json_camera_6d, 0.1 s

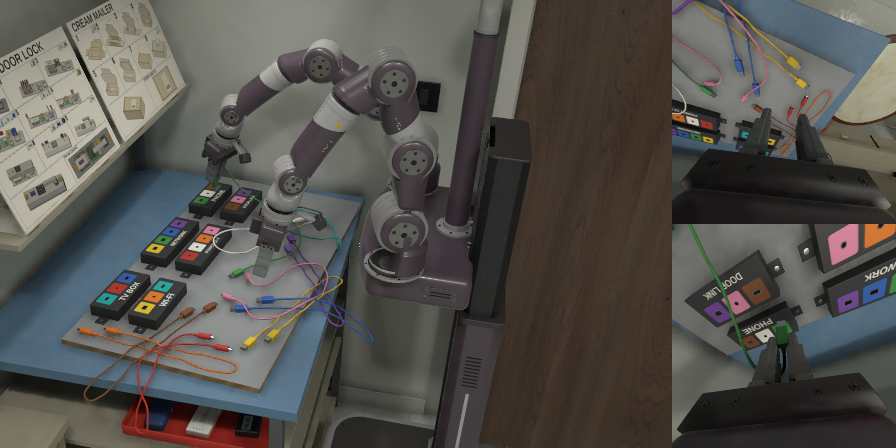R -336 -132 2015, -33 71 62, -53 41 -74, 15. L -155 86 1553, -29 81 51, -9 50 -86, 36. Base. Camera 1074, 6 -86 -51
{"right": {"position": [-0.336, -0.132, 2.015], "rotation": [0.780, 0.577, -0.241, -0.531, 0.407, -0.743], "gripper": 0.015}, "left": {"position": [-0.155, 0.086, 1.553], "rotation": [0.952, 0.298, 0.078, -0.088, 0.504, -0.859], "gripper": 0.036}, "base": [0.000, 0.000, 0.000]}

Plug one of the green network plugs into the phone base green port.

{"right": {"position": [-0.355, -0.142, 2.031], "rotation": [0.802, 0.591, -0.092, -0.416, 0.440, -0.796], "gripper": 0.010}, "left": {"position": [-0.156, 0.086, 1.553], "rotation": [0.951, 0.299, 0.074, -0.091, 0.501, -0.861], "gripper": 0.036}, "base": [0.000, 0.000, 0.000]}
